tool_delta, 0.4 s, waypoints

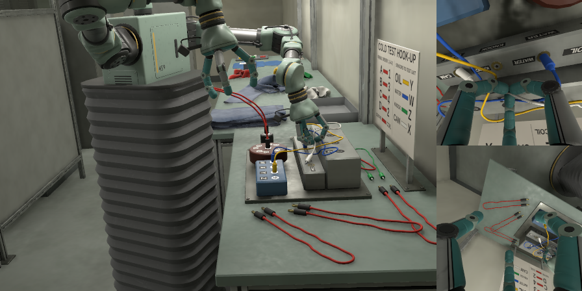R 16 196 1096, 21 97 -16, 15 13 98, 100, tips 0 -58 147, 50 29 147, -50 29 146. L 278 454 1421, 29 95 -10, -18 15 97, 3, tips 0 9 130, 9 -5 131, -8 -4 130. Base. Camera 561, -2 29 96, 100 8 0

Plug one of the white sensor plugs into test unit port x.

R500500500500500500501t500500500i500500500m500500500 L487498446491515500497t500496497i493504495m507503496 B500500500
